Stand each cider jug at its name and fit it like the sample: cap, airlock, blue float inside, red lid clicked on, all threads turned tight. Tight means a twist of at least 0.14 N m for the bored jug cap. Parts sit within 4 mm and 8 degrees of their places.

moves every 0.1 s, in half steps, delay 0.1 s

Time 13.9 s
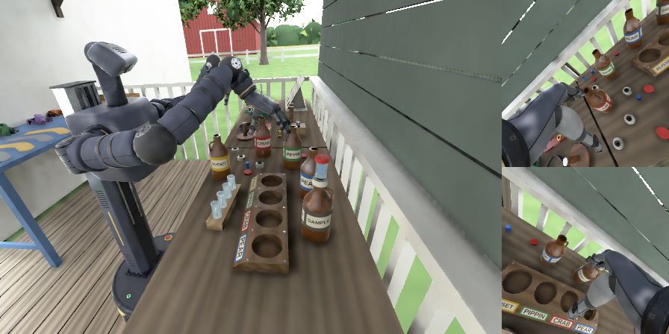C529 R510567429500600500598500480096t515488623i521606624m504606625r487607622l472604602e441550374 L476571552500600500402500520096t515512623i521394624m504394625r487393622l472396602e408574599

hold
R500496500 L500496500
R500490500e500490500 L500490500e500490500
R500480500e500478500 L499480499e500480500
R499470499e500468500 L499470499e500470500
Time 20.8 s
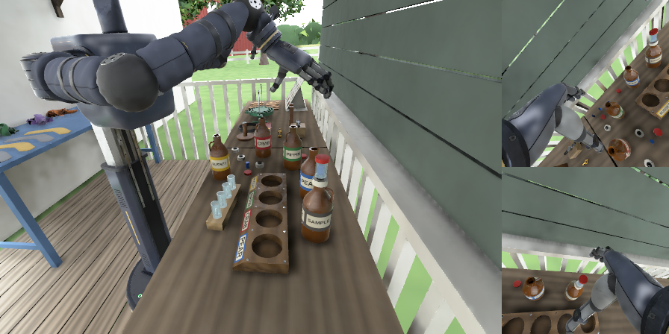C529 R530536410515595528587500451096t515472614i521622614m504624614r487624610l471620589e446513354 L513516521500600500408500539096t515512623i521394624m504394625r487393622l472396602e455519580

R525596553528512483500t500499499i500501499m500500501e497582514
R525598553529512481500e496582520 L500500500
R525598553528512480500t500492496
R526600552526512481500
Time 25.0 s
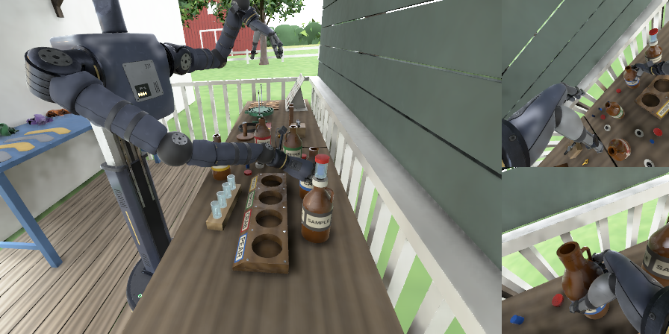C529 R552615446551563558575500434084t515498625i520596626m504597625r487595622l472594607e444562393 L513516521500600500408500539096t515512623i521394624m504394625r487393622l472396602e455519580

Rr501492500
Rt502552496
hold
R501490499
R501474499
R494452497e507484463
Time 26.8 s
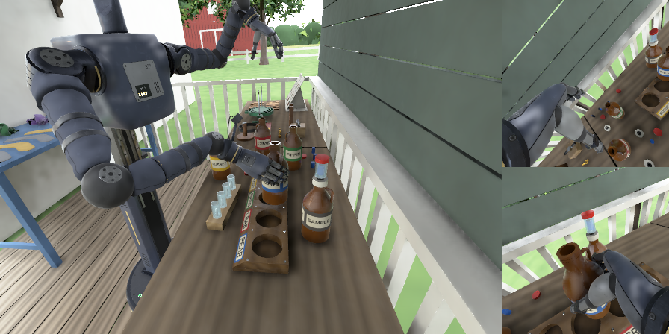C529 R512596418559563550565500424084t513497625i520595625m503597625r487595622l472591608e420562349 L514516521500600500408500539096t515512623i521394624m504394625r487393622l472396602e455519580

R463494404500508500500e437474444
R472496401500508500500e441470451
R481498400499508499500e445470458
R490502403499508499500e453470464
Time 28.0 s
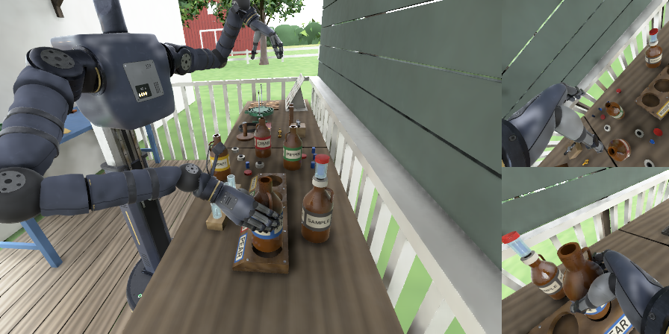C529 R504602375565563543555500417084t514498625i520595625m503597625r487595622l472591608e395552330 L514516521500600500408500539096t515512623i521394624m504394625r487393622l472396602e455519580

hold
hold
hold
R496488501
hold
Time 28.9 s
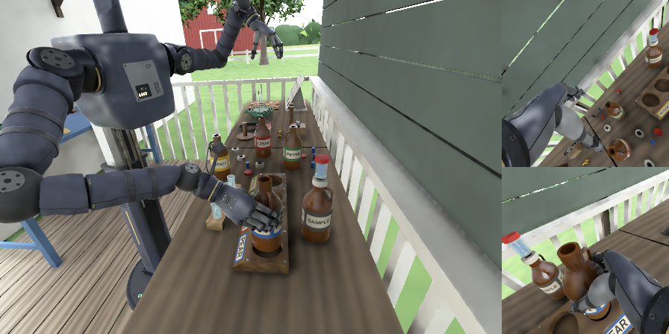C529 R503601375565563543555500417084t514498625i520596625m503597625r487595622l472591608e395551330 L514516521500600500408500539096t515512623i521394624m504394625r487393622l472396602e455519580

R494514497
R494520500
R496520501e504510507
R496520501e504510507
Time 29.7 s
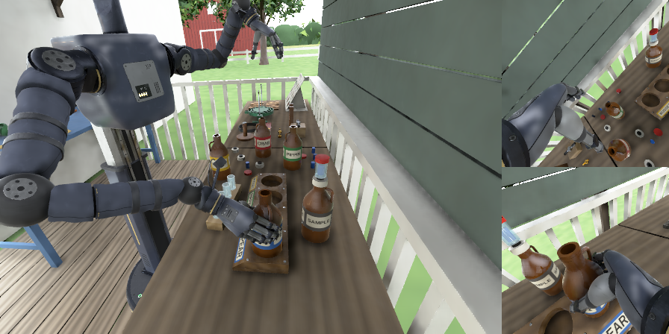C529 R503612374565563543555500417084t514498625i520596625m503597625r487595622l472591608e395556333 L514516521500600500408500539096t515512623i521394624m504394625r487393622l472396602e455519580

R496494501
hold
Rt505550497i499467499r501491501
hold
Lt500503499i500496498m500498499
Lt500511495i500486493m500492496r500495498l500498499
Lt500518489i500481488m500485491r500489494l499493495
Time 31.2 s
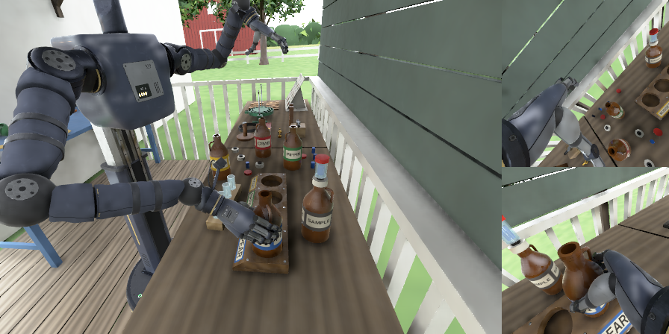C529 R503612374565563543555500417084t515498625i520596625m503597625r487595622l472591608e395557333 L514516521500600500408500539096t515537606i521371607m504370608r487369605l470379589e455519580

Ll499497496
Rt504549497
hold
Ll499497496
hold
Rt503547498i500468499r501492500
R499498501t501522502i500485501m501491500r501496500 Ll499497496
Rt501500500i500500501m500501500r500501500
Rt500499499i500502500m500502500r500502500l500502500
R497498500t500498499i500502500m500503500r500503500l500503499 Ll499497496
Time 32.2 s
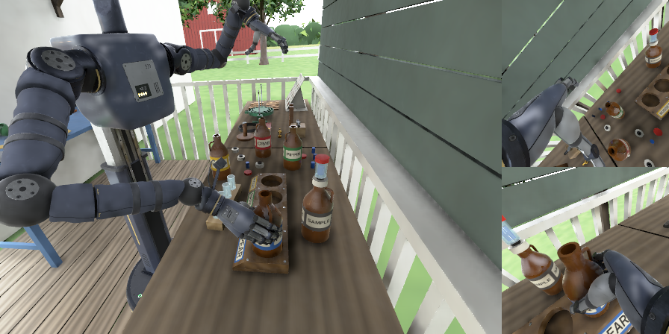C529 R503612374565563543555500417088t514495625i519598625m503598625r487596622l472591608e395557333 L513516521500600500408500539096t515537606i521371607m504370608r487369605l470378587e455519580

Rt501497498i500502500m500503500r500504500l500504499
Rt498490496i501510498m500511498r500510499l500508496
Rt501489496i501513496m501510498r501512498l500513493
Ri502510496l500513493 Ll500498497
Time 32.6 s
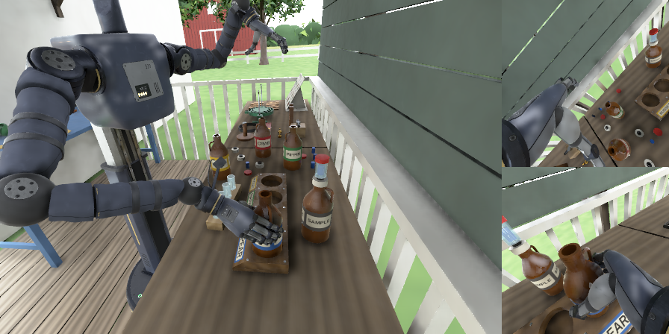C529 R503612375565563543555500417096t513489622i520606624m503606624r487604621l472598606e395557333 L513516521500600500408500539096t515537606i521371607m504370608r487369605l470377586e455519580

Rt502497500i501503498
Rm500502498r500503498l500505497 Lt500499501i500501501m500500501r500502501l501500500
R493492495t500493497i500508494m500510493r500508494l500508493 L501510510494502503500t500495505i500505505m500504505r500506505l501503503
R485476489t501490494r500509494 L502528526488506505500m500505504l501503503
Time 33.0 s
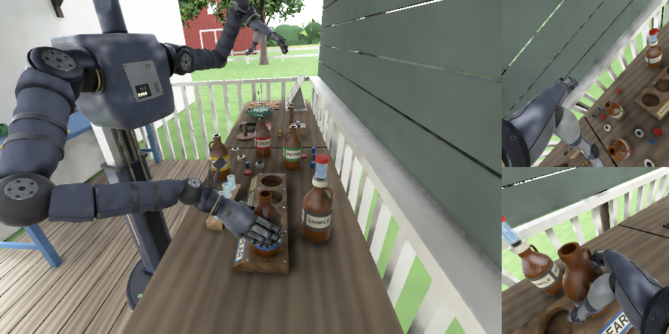C529 R503612375565563543555500417096t515484621i521612621m504611622r487612619l472609599e395557333 L513516521500600500408500539096t515536607i521371607m504370609r487370605l470378587e455519580

R479464486r500508495l499507494 L503556541481510509500t500496504i500504504m500506505r500505504
R475460485t498496497l499504497 L503584554474512513500i500501500m500501500
R475456485t499499499l499504497 L503600560470514514500t500493504i500504502m500503501
R474452483 L503606560471514516500t500499501i500502502m500501501e451592480
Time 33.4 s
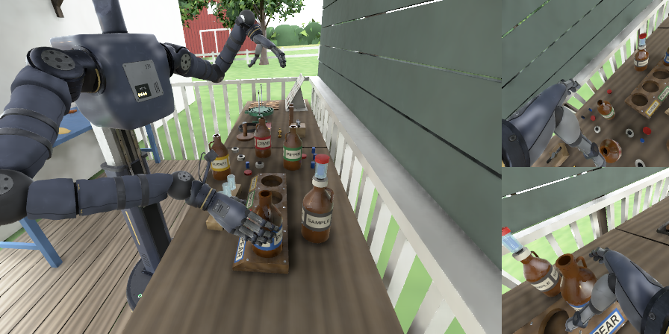C529 R498604371565563543555500417096t515474615i521620615m504620617r487621613l472615594e390552330 L514531530491598483411500546096t515531612i521376611m504375613r487376610l472383592e450537579

R477444467497498506500 L505608558474514516500t500495502i500503502m500502501
R481432444492496512500e475424466 L503608557474514516500t500487506i500507503m500505502
R486430423486492521500e477410467 L505608555474514516500t500502499i500499500m500500501
R491436408481488526500e478412474 L506610557475514517500t500505497i500497499m500498500
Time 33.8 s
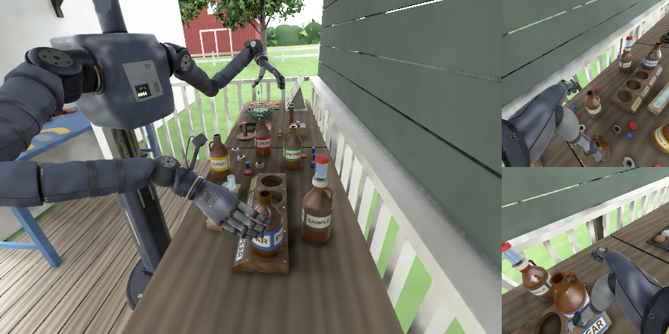C529 R493591362560569541557500418096t515474615i521620615m504620616r487621613l472616593e384541324 L514555542476590464417500556096t515521617i521382615m504379615r487376610l472383592e441554574

R494440399478486529500 L506608557477514519500m500497499
R494442396476488530500 L505604553477514519500e518490499
R493444398475488532500 L504588543481510515500e522478507
R493446398475488532500 L504566534488506511500
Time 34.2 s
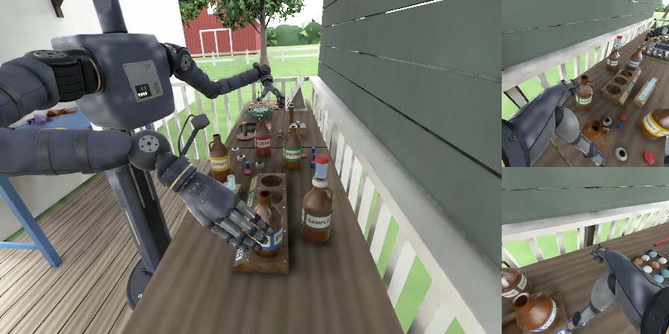C529 R491578339539586532564499423096t515474615i521620615m504620616r487621613l472616593e380524319 L514578554459577451424500564096t515529613i521377613m504376614r487376610l472383592e442556572

R493448398475486529500 L502540523493504507500
R493448398473486527500 L500516508
R493450398472488529500
R493452401471488527500
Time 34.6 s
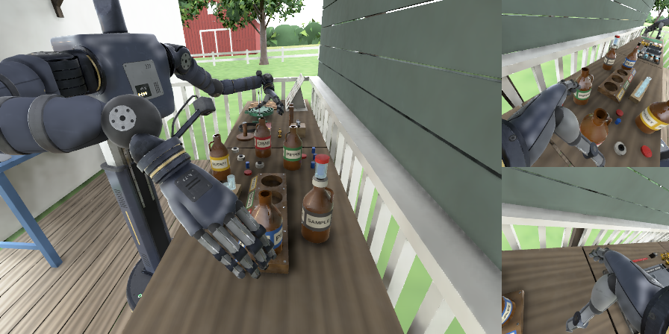C529 R489567315516597517571500430096t515474615i521620615m504620616r487621613l472616593e381516319 L515585557455573448425501566096t515529613i521377613m504376614r487376610l472383592e447554572

R495460418476488522500
R495470439481492515500
R499482463487496509500
R499494484 L500500500
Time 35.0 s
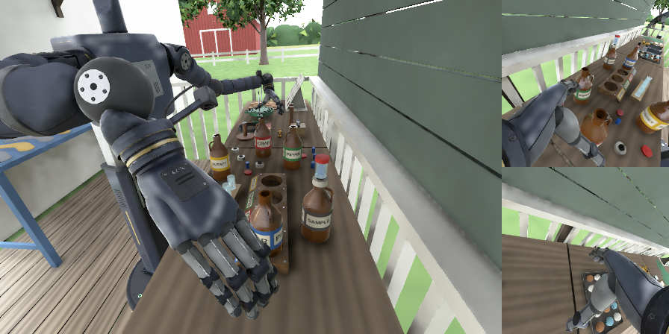C529 R487559298501600501576500435096t515474615i521620615m504620616r487621613l472616593e386513319 L515585557455573449425500566096t515529613i521377613m504376614r487376610l472383592e447554572

hold
hold
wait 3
R500502500
hold
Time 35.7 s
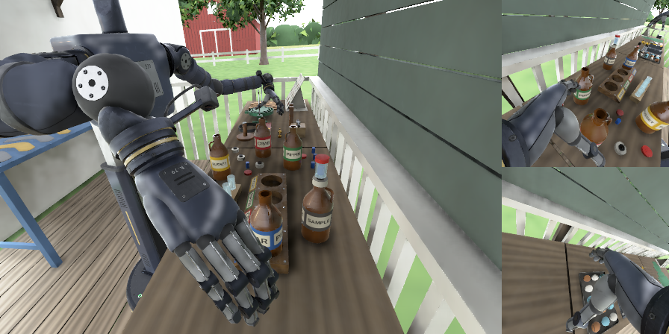C529 R487559297500600500576500435096t515474615i521620615m504620616r487621613l472616593e387513319 L515585557455573449425500566096t515529613i521377613m504376614r487376610l472383592e447554572

R501502499
hold
hold
L499516499
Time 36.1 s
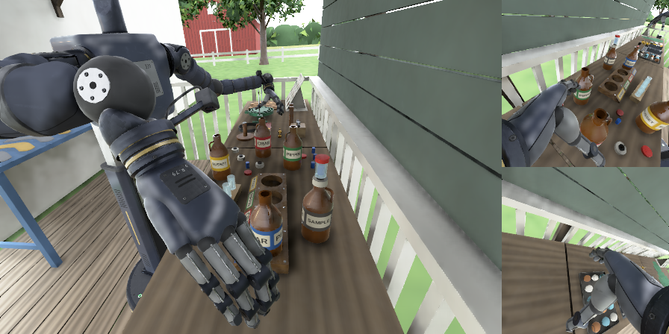C529 R487559297500600500576500435096t515474615i521620615m504620616r487621613l472616593e387513319 L515585557455573449425500566096t515529613i521377613m504376614r487376610l472383592e447554572

L496536496
L493554493
L493568490
L488576484
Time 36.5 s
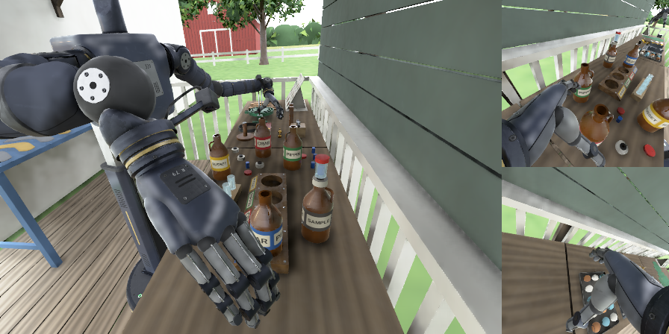C529 R487559297500600500576500435096t515474615i521620615m504620616r487621613l472616593e387513319 L514592556455573449425500566096t515529613i521377613m504376614r487376610l472382592e446556571

L481576479t500498501i500504503m500504503r500504503l500505504
L477568475t500493505i500505504m500505504r500504504
L474558472t500492505i500505504m500505504r500504504
L480542478t500495503i500505503m500505503r500505504
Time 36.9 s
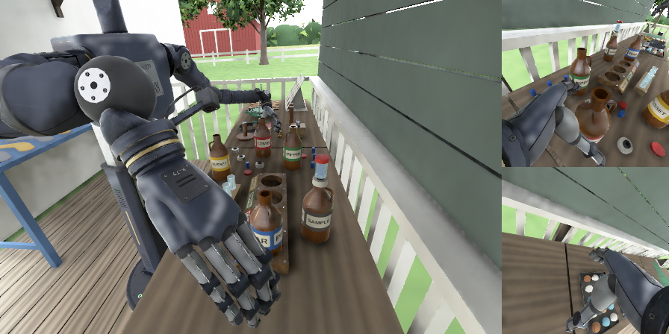C529 R487559297500600500576500435096t515474615i521620615m504620616r487621613l472616593e387513319 L510609552455573449425500566096t515527614i521380616m504379617r487379613l472388597e444563567

L488526487t500501499m500504502
L495512494t500501499
Lt500498501
Lt500491504i500506503m500503501
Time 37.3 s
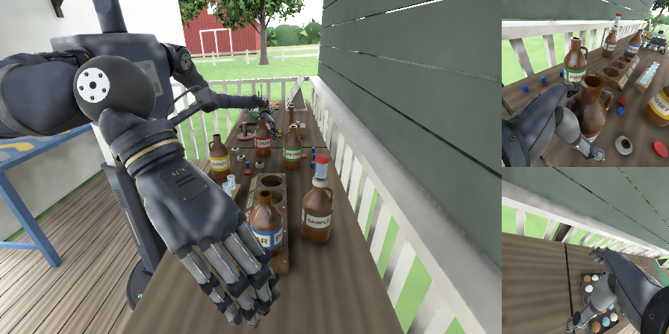C529 R487559297500600500576500435096t515474615i521620615m504620616r487621613l472616593e387513319 L507615549455573449425500566096t515523616i521385618m504384620r488384616l472390598e440567565

Lt500498502i500504503m500504503r500505502l499501501
Lt500491505i500510505m500511505r500513505l500508505
Lt500493504i500510504m500511504l500513508
L500500500t500490504i500511503m500511502r500510503
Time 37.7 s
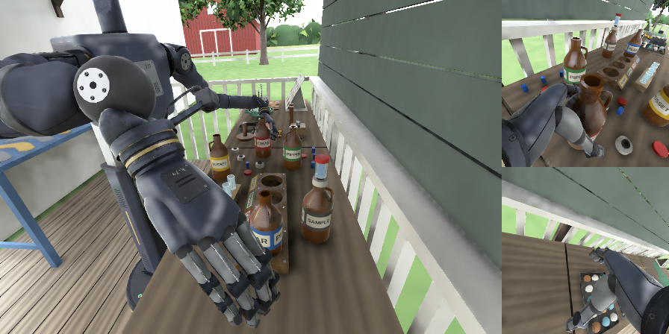C529 R487559297500600500576500435096t515474615i521620615m504620616r487621613l472616593e387513319 L507615549455573449425500566096t515518620i521390622m504390623r488389619l472393600e440567565

Lt500491502i500502500m500510501r500511501
Lt500492501i500494498m500512500r500512500
Lm500501500r500505500l500503501
R499498501 Lt500495500r500499500
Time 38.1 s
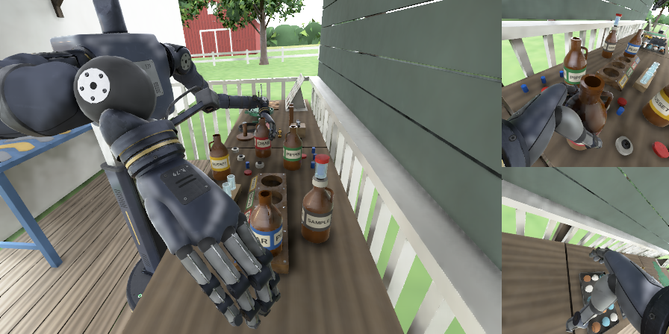C529 R487559297500600500576500435096t515474615i521620615m504620616r487621613l472616593e387513319 L507615548455573449425500566091t515505624i521396623m504401625r488403621l472403606e440567565

Lt500484503i500516505m500503501r500502500l500499500
Lt501463501i499528506m500510501r500506501
Lt503448495i499535504m500517500r500509501
Lt503448494i499530503r501510501
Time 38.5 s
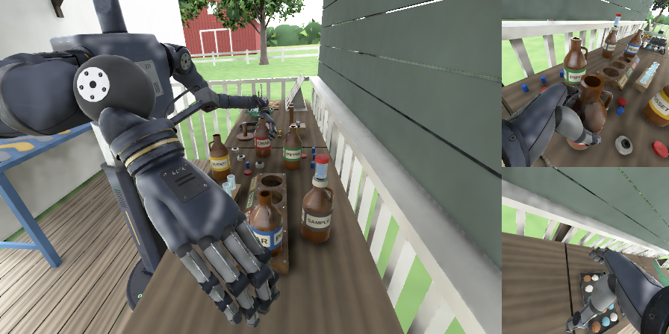C529 R487559297500600500576500435096t515474615i521620615m504620616r487621613l472616593e387513319 L507615549455573449425501566086t515501625i521398625m504400625r487403621l472404606e440567565

L500502497501500501500t503447492i499530501m500518499l500502501
L500502497
hold
L502498496
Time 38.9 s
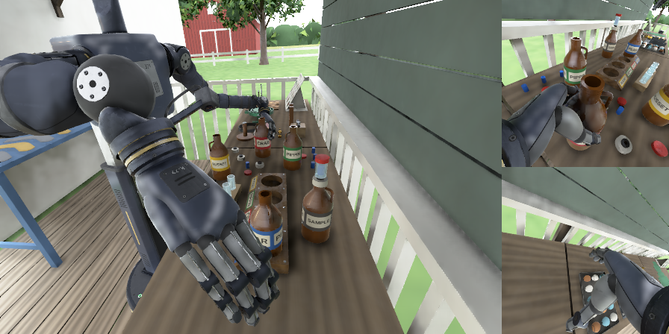C529 R487559298500600500576500435096t515474615i521620615m504620616r487621613l472616593e387513319 L507615549455573449425500566083t515500625i521402625m504402625r487404622l472405607e440567565

L503484497e495492510
Re500492500 L503466497e492486515
L503436497
L502412496
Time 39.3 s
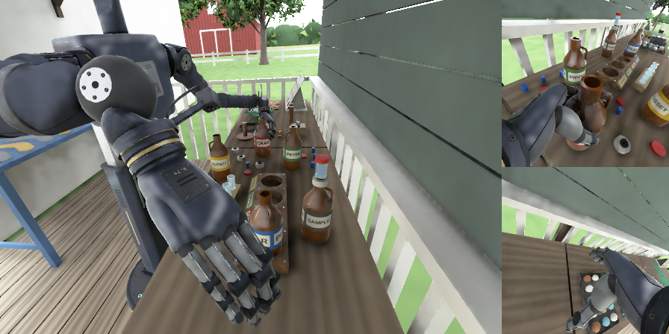C529 R487559298500600500576500435096t515474615i521620615m504620616r487621613l472616593e387512319 L507613549454573449425499566083t514500625i520402625m503402625r487404622l472406607e439566566

L500392492
L499384482
L503388468
L501400453
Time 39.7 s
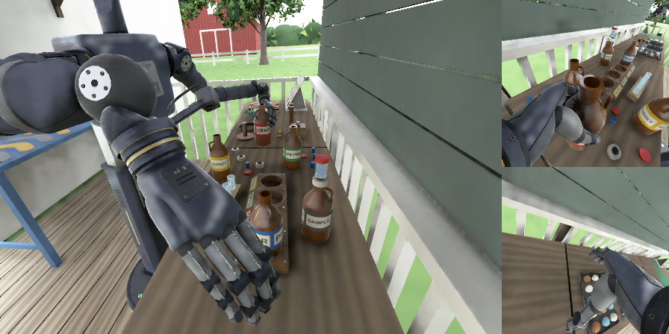C529 R487559298500600500576500435096t515474615i521620615m504620616r487621613l472616593e387512319 L507593546455573449425500566083t513500625i520402625m503401625r487404622l472406607e436561571

L500410438
L499418425
L497430414
L497442408e510498499
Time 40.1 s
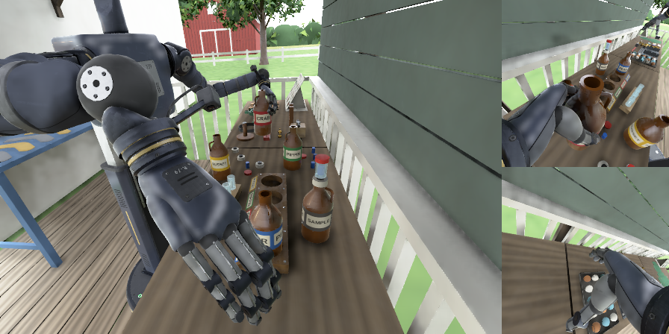C529 R487559298500600500576500435096t515474615i521620615m504620616r487621613l472616593e387512319 L507575533454573449425499566083t513500625i520402625m503401625r487404622l472406607e436560572

L498454404e516496499
L500464400t506448492i500526502m501518499e521498497
L499472398e524500494
L500478397e531496493
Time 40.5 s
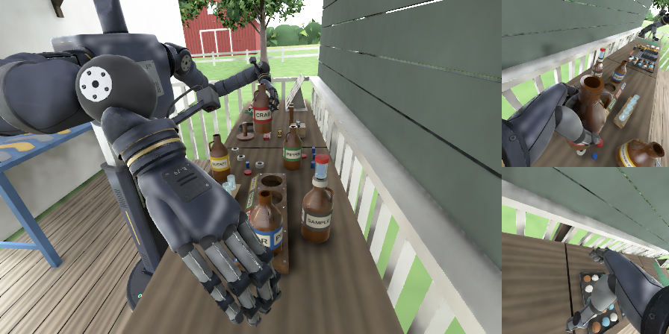C529 R487559298500600500576500435096t515474615i521620615m504620616r487621613l472616593e387512319 L507566512454573450425499567083t513500625i520402625m503401625r487404622l472406607e440559571

L502484395e536496492
L500490394e540500488
L499496395e545502481
L500500397e549506474
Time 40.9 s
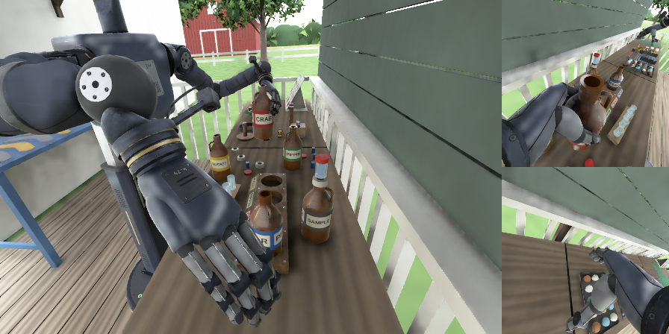C529 R487559297500600500576500435096t515474615i521620615m504620616r487621613l472616593e387512319 L506564489454573450425499567083t514499625i520401625m503401625r487404622l472406607e448558569

L502504395
L502508395
L500510397
L501514398
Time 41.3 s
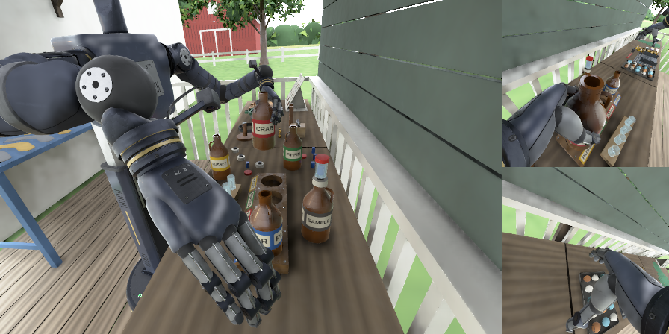C529 R487559297500600500576500435096t515474615i521620615m504620616r487621613l472616593e387512319 L506567466454573450426499567083t514499625i520401625m503401625r487404622l472406607e459561560

L501518398
L501522398
L500526400
L500528400e515540413
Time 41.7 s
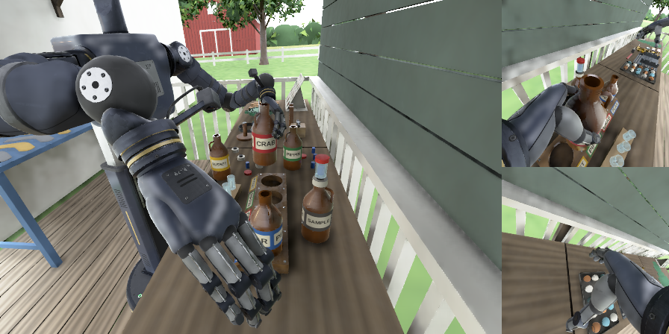C529 R487559297500600500576500435096t515474615i521620615m504620616r487621613l472616593e387512319 L506573443454573450425499567083t514499625i520401625m503401625r487404622l472406607e468569545

L500534402e509536413
L500538405e506528421
L499544411e503522427
L498550415e499520431
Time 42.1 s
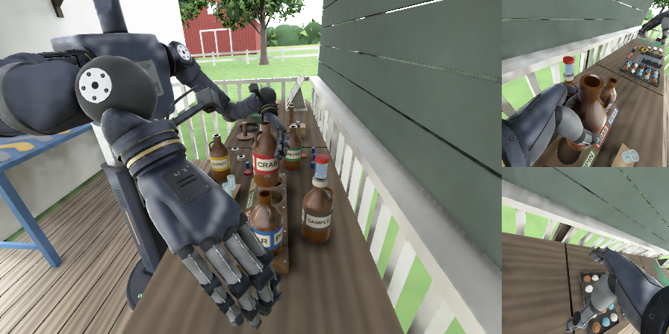C529 R487559297500600500576500435096t515474615i521620615m504620616r487621613l472616593e387512319 L506582422454573450425499566083t514499625i520401625m503401625r487404622l472406607e470576526

L499556428e493518439
L500556443e489516453
L500546465e490512471
L499532484e492508486
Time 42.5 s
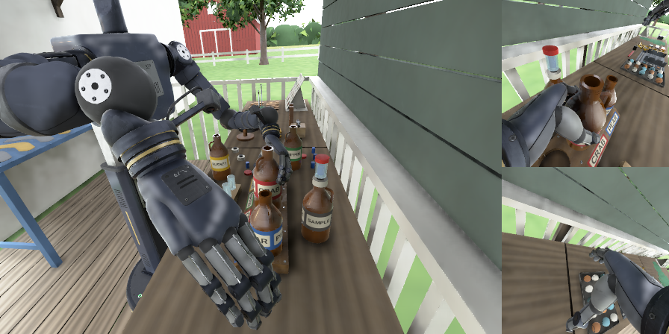C529 R487559297500600500576500435096t515474615i521620615m504620616r487621613l472616593e387512319 L506596406454573449425499566083t515499625i520401625m503401625r487404622l472406607e469580513

L499512496e495502494
L499498501e499500499
Le501498501
Lt504448492m502519499r501510501
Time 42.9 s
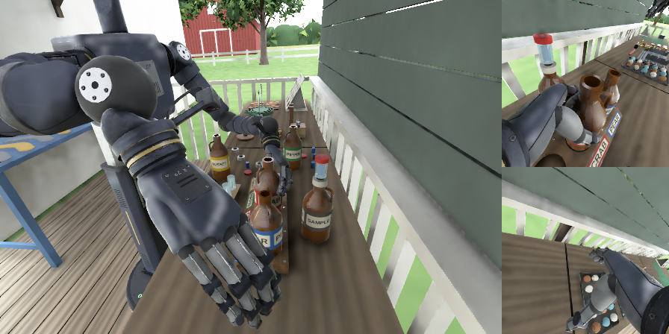C529 R487559297500600500576500435096t515474615i521620615m504620616r487621613l472616593e387512319 L506602403454573449425499566083t515499625i520401625m503401625r487404622l472406607e467582511

hold
hold
hold
hold
L499488501
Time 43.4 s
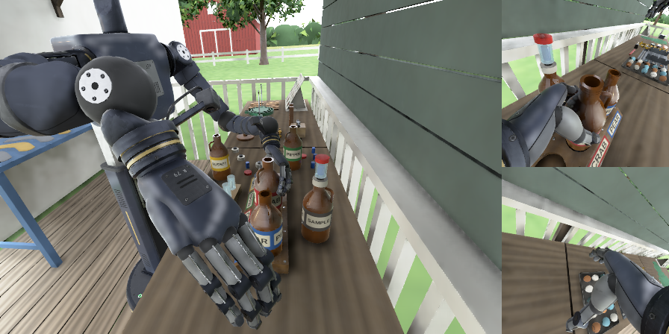C529 R487559297500600500576500435096t515474615i521620615m504620616r487621613l472616593e387512319 L506602403455573449425499566083t514499625i520401625m503401625r486404622l472406607e467582511

L497488503
L497488503
hold
hold
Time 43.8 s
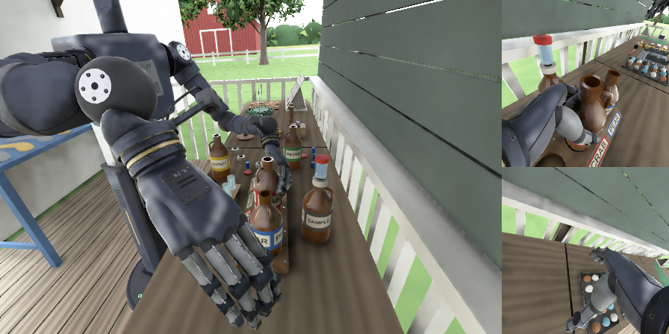C529 R487559297500600500576500435096t515474615i521620615m504620616r487621613l472616593e387512319 L506601403455573449425499566083t514499625i520401625m503401625r486404622l472406607e467582511

L498500504
L498512507
L498520507
L498520504499500499500
L497520503
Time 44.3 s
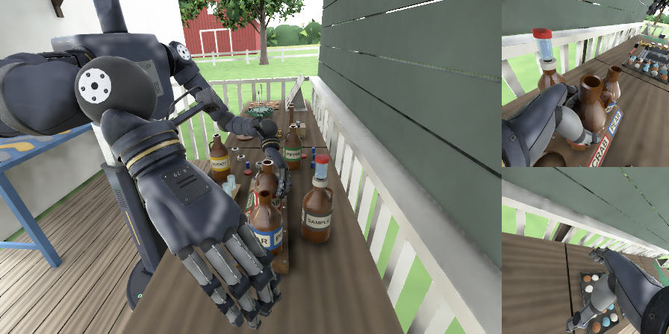C529 R487559297500600500576500435096t515474615i521620615m504620616r487621613l472616593e387512319 L506605404455573449425500566083t514499625i520401625m503401625r486404622l472406607e466582512

L497522503
L497518503
L498510504
L498500504
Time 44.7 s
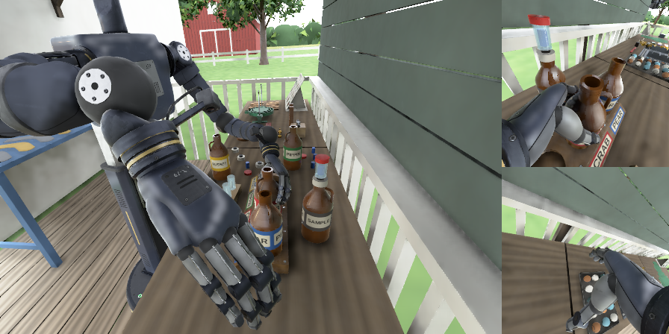C529 R487559297500600500576500435096t515474615i521620615m504620616r487621613l472616593e387512319 L505611404455573449425500566083t514499625i521401625m504401625r486403622l472406607e464583511

hold
L500494503
hold
L499500501t504460497i499519502m501515500r501508501
Lt501487501i500507501m500505500r500503500
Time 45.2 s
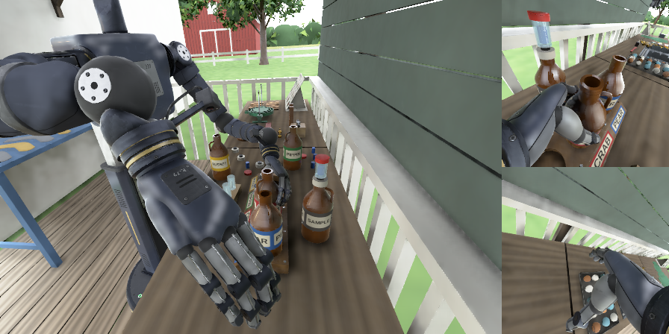C529 R487559297500600500576500435096t515474615i521620615m504620616r487621613l472616593e387512319 L505612404455573448425501566083t514499625i521401625m504401625r487403622l472406607e464583511

Lt499501500i500499500m500499500r500499500l500499500
Lt500502500i500498500m500498500r500498500l500498499
Lt500502500i500497500m500497500r500496500l500497499
Lt501502500m500496500r500495500l500495498
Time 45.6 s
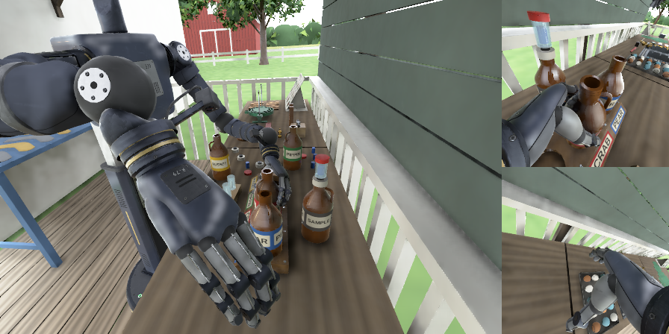C529 R487559297500600500576500435096t515474615i521620615m504620616r487621613l472616593e387512319 L505612404455573448425501566090t513503625i521398624m503399625r486402622l472406607e464583511

Lt501512496i500492497m500490497r500489498l499487493
Lt502514496i500492497m500492498r501490498l500489494
Lt501510497
Lt501503499i500499500m501499500l500497498
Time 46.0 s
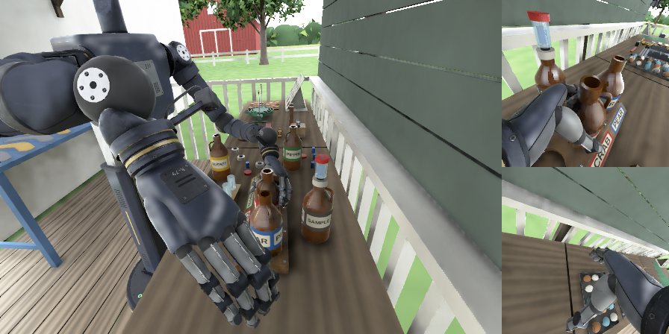C529 R487559297500600500576500435096t515474615i521620615m504620616r487621613l472616593e387512319 L505612404455573449425500566096t515515621i521389622m503390623r487390620l472393601e464583511

L500498503t500504497i500497498m501496497r500496497l500496497
L507484510t500509495i500490493m500488492r500489492l500492493
L515466516t502513492i500489491m500488491r500491493
L519458521t499510494r500491494
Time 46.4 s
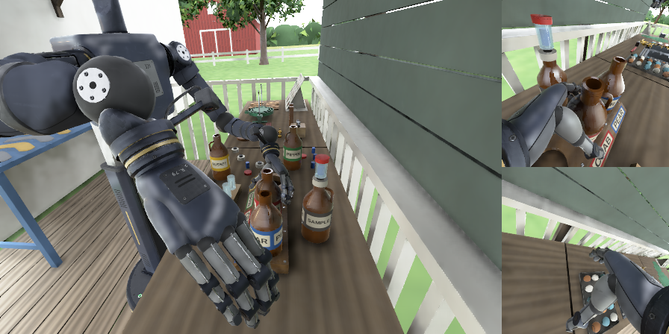C529 R487559297500600500576500435096t515474615i521620615m504620616r487621613l472616593e387512319 L506610405455573449425500566096t515522618i521383618m504382618r487383615l472389597e465583512

L522456524i500496497
L523452525t499501499l499496496
L521448532
L527450559500494500500
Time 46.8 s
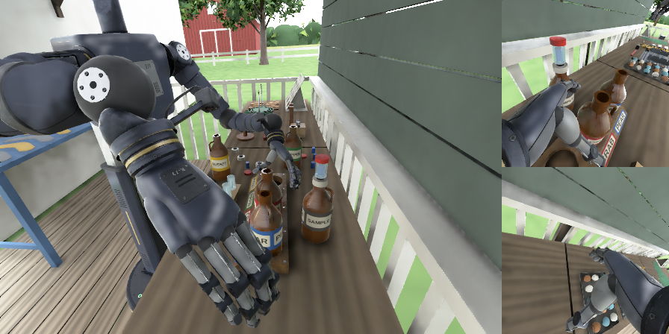C529 R487559297500600500576500435096t515474615i521620615m504620616r487621613l472616593e387512319 L511599411455573449425500566096t515530613i521377613m504377614r487377611l473387595e468580515

L530458589500488500500l499496496
L531472610500486500500
L532480617499486501500
L533486619499484501500l499496496
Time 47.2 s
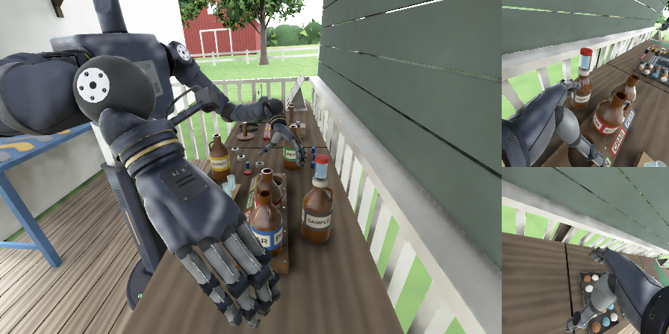C529 R487559297500600500576500435096t515474615i521620615m504620616r487621613l472616593e387512319 L518591431460573445419500559096t515529613i521377613m504377614r487376611l472385594e468576529

L533488616500484500500
L532488617501484501500
L532490617501484501500l499496496
L533492619500484500500
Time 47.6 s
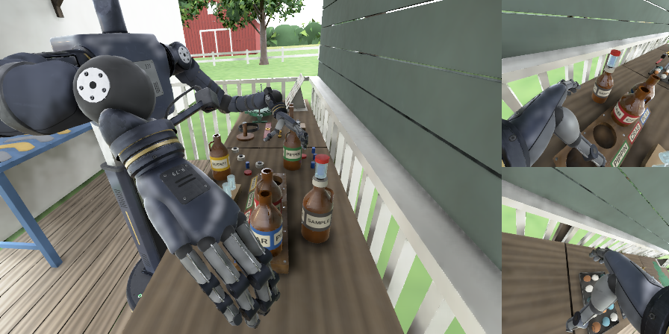C529 R487559297500600500576500435096t515474615i521620615m504620616r487621613l472616593e387512319 L526588457467573440412500548096t515530613i521377613m504377614r487376611l472384593e462570548

L533492619500484500500
L532492617500484500500
L532492617500484500500
L532494617500484500500
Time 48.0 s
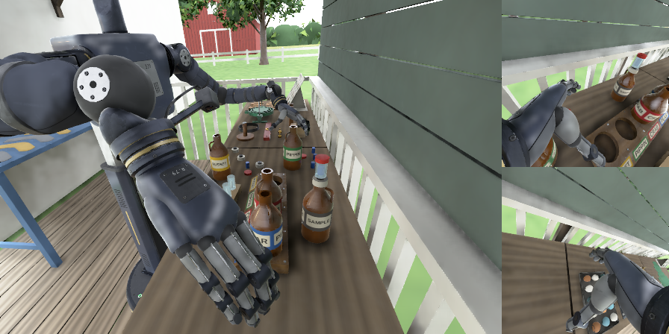C529 R487559297500600500576500435096t515474615i521620615m504620616r487621613l472616593e387512319 L533587483475573436407501537096t515530613i521377613m504377614r487376611l471382591e455563562

L533494616501484501500
L533494616501486501500
L531494610500486500500
L523494587500488500500
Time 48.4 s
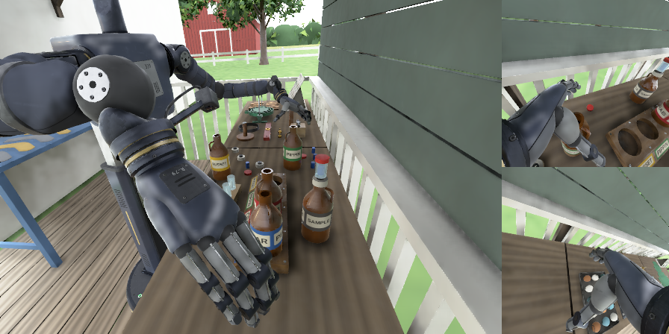C529 R487559297500600500576500435096t515474615i521620615m504620616r487621613l472616593e387512319 L541585509483573434403500526096t515530613i521377613m504377614r487376611l471382591e450557569

L516494562500492500500
L510498532501496501500
L502502509
hold
